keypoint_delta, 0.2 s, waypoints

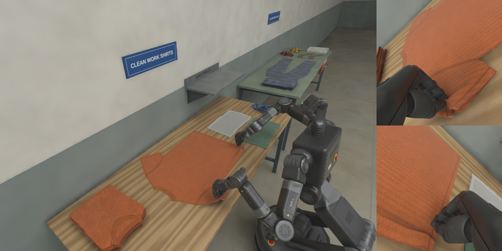R 339 1008 1305, -1 100 0, -80 0 60, 0, tips 13 48 122, 21 51 126, 4 49 124, -12 47 122, -27 49 109. L 135 997 835, 0 100 0, 80 0 -60, 0, tips 14 -42 125, 22 -51 126, 3 -50 126, -12 -47 122, -27 -49 109. Base. Camera 1045, -3 53 85, 100 5 0

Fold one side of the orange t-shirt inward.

R499492501503501498496501503t505520489i499484493m501494497r500502500l500502500 L495488504t506461478i497524488m501511494r500500500l499500500
